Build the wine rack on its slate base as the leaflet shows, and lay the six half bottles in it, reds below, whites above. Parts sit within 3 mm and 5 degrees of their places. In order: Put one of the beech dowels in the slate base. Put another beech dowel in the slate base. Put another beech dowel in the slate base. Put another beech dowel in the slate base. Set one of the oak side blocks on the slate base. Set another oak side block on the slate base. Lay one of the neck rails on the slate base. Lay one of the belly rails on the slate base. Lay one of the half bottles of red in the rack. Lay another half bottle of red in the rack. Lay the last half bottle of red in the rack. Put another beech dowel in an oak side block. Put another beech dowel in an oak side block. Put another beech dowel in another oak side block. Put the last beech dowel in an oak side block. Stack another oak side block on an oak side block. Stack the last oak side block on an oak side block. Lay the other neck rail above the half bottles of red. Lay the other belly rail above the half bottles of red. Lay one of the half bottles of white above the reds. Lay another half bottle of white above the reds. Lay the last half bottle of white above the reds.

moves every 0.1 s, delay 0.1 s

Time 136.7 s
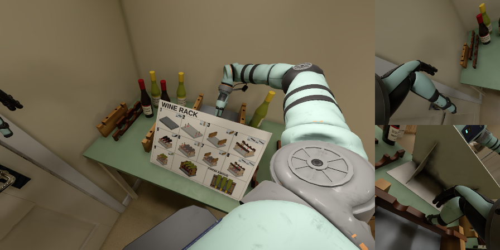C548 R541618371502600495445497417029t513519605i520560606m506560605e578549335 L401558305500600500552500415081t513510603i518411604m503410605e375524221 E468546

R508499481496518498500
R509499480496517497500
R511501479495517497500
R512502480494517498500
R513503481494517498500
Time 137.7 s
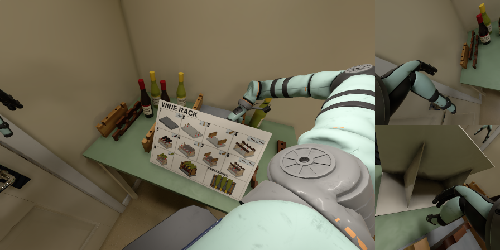C548 R554624352503597475405495470028t513519605i520560606m506560605e599542319 L401558306500600500552500415081t513510603i518411604m503410605e375524221 E468546

R521511482497517498500
R522511481497517498500
R524511478498518498500
R526510476499518498500
R528509474500517499500
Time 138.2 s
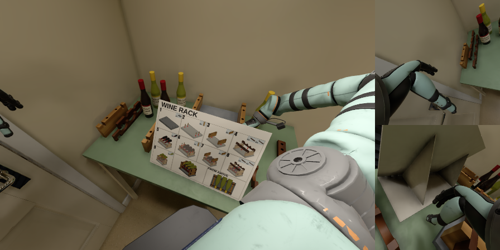C548 R566631342497595470400498504028t513519605i520560606m506560605e606537311 L401558306500600500552500415081t513510603i518411604m503410605e375524221 E468546

R527508474500516499500
R524507476500514499500
R520506479500512499500
R515504484500509500500
R511502488500506500500
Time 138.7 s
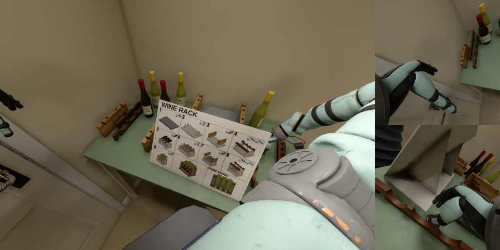C548 R579635330491596472405500531028t513519605i520560606m506560605e608531304 L401558306500600500552500415081t513510603i518411604m503410605e375524222 E468546

R506500493
R502499497500501500500
hold
hold
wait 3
R499509498
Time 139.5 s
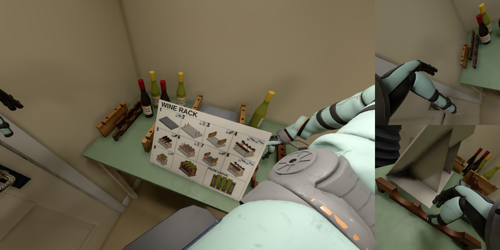C548 R582636328489596472406500535028t513519605i520560606m506560605e609530303 L401558306500600500552500415081t513510603i518411604m503410605e375524222 E468546

R498519497500499499500
R498522496
R499519497
R499514497
R500510497
